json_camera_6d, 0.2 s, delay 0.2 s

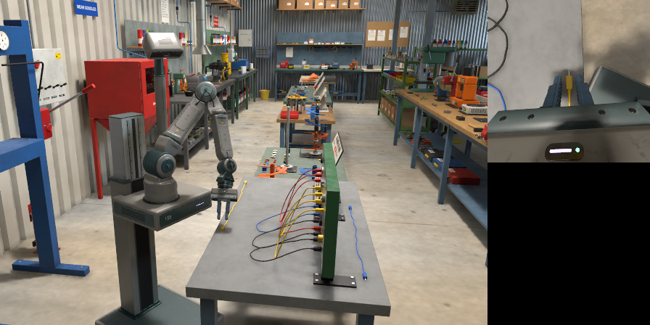R -90 231 1785, -6 94 -33, -99 -3 10, 22. Base. Camera 773, 0 -96 -28
{"arm": {"position": [-0.090, 0.231, 1.785], "rotation": [-0.086, -0.331, -0.940, -0.994, -0.033, 0.102], "gripper": 0.022}, "base": [0.000, 0.000, 0.000]}

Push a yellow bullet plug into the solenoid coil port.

{"arm": {"position": [-0.089, 0.238, 1.786], "rotation": [-0.107, -0.331, -0.937, -0.991, -0.039, 0.127], "gripper": 0.022}, "base": [0.000, 0.000, 0.000]}
